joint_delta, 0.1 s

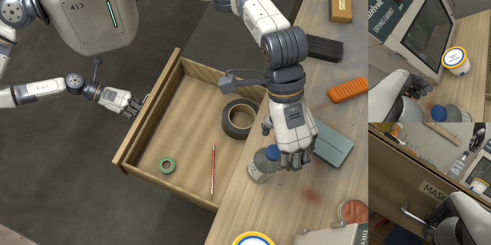R joints 40 49 -107 129 -50 -38 98, 268 41 29, 26 50 -82, 56 62 55, 0, tips 15 41 123, 23 57 127, 4 54 126, -13 54 124, -28 59 110. L joints -63 148 83 40 93 -76 8, 620 286 373, 0 0 -100, -100 -1 0, 58, tips 15 -10 124, 21 -84 125, 4 -83 125, -12 -84 122, -27 -85 110. Torso joints 516. Camera 759 66 985, -38 10 -92, 31 95 -3

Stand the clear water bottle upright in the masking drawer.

R490514496510487497506500t502516493i497481493m501494497r502493497l501495499 L501482482534507515516492t500496500i500505500m500505500r500505500l500504500
